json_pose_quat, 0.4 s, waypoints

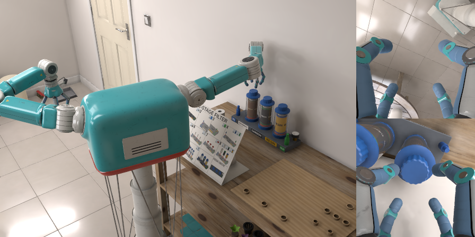R 287 -767 268, 0 0 -100, 97 -25 0, 60, tips 0 -36 123, 37 0 123, 0 36 123, -37 0 123. L 355 295 346, 0 0 -100, -9 -100 0, 80, tips 0 46 123, 47 0 123, 0 -47 123, -46 0 123. Base. Camera -1408 338 1259, 80 -30 -52, -38 -92 -5
{"right": {"position": [0.287, -0.767, 0.268], "rotation": [0.003, 0.791, 0.612, 0.000], "gripper": 0.060, "thumb": [0.000, -0.036, 0.123], "index": [0.037, 0.000, 0.123], "middle": [0.000, 0.036, 0.123], "ring": [-0.037, 0.000, 0.123]}, "left": {"position": [0.355, 0.295, 0.346], "rotation": [0.000, 0.999, -0.045, 0.002], "gripper": 0.080, "thumb": [0.000, 0.046, 0.123], "index": [0.047, 0.000, 0.123], "middle": [0.000, -0.047, 0.123], "ring": [-0.046, 0.000, 0.123]}, "base": [0.000, 0.000, 0.000]}

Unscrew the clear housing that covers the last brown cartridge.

{"right": {"position": [0.284, -0.768, 0.238], "rotation": [0.002, 0.702, 0.712, 0.000], "gripper": 0.059, "index": [0.037, 0.000, 0.124], "ring": [-0.037, 0.000, 0.122]}, "left": {"position": [0.355, 0.294, 0.346]}}
